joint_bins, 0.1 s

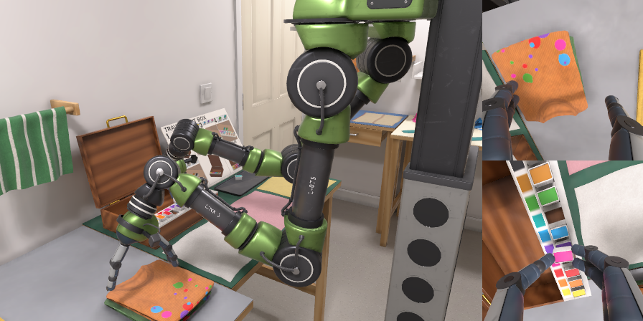R joints -32 31 81 -27 -82 -140, 622 60 114, 0 0 -100, -98 21 0, 24, tips 0 -20 145, 12 22 146, -12 21 146. L joints 20 -1 127 -29 -97 -141, 417 400 117, 0 0 -100, 34 94 0, 126, tips 0 75 145, 12 -74 147, -12 -74 147. Torso joints 603. Base. Camera -167 873 640, 52 -78 -34, -84 -54 -2

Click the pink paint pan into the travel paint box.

128 127 127 130 130 128 19 128 128 128 128 128 128 128 128 128 128 128 128 128 128 128 255 128 128 128 128 128 128 128 128 128 128 128 128 128
